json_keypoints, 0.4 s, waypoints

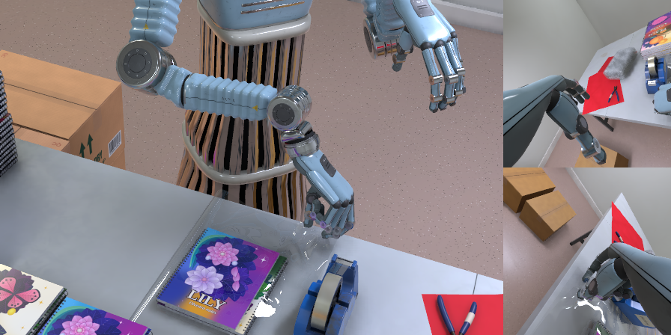R 522 -92 34, -6 -40 -92, 71 63 -32, 3, tips 16 70 127, 17 108 128, 7 72 79, -9 63 67, -21 60 59. L 485 98 293, 0 0 -100, -100 0 0, 108, tips 16 -23 126, 25 -155 127, 7 -155 127, -11 -156 122, -28 -156 103. Camera 1437 -718 1089, -68 35 -64, 42 91 6
{"right": {"points": [528.5, -44.1, 143.8, 513.2, -99.3, 37.7, 529.9, -84.7, 30.3], "thumb": [16.4, 70.3, 126.6], "index": [17.3, 108.1, 127.5], "middle": [7.0, 72.3, 78.8], "ring": [-9.3, 62.8, 66.7], "little": [-20.9, 60.5, 59.1]}, "left": {"points": [484.9, 97.7, 412.9, 420.8, 97.7, 292.9, 548.8, 97.7, 292.9], "thumb": [16.1, -22.8, 126.3], "index": [24.9, -155.2, 127.3], "middle": [6.5, -155.2, 127.3], "ring": [-11.4, -155.9, 122.4], "little": [-27.9, -155.8, 103.1]}}

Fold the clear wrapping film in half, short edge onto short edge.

{"right": {"points": [525.8, -38.9, 143.8, 507.6, -96.5, 38.9, 530.1, -76.8, 28.9], "thumb": [16.4, 63.9, 127.8], "index": [15.9, 115.4, 127.5], "middle": [7.1, 69.0, 81.7], "ring": [-9.3, 63.1, 70.7], "little": [-19.8, 60.4, 62.6]}, "left": {"points": [484.9, 97.8, 412.9, 420.8, 97.8, 292.9, 548.8, 97.8, 292.8]}}
